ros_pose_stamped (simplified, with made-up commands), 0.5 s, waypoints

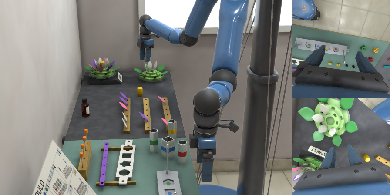R 410 -545 973, 4 2 -100, -66 76 -1, 38. L 255 698 1029, 0 0 -100, 0 100 0, 94. Base. Camera 446 1746 1729, -2 -92 -40, -100 2 -1
right_pose: {position: {x: 0.4099, y: -0.5450, z: 0.9733}, orientation: {x: -0.350, y: 0.937, z: 0.001, w: 0.020}}
right_gripper: {position: 0.0383}
left_pose: {position: {x: 0.2551, y: 0.6985, z: 1.0290}, orientation: {x: 0.000, y: -1.000, z: 0.000, w: 0.000}}
left_gripper: {position: 0.0940}
base: {forward: 0.0000, left: 0.0000, turn_left: 0.000}

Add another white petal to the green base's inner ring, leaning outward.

right_pose: {position: {x: 0.4506, y: -0.3551, z: 0.9775}, orientation: {x: -0.235, y: 0.972, z: -0.001, w: 0.005}}
left_pose: {position: {x: 0.2553, y: 0.6989, z: 1.0286}, orientation: {x: 0.000, y: -1.000, z: 0.000, w: 0.000}}
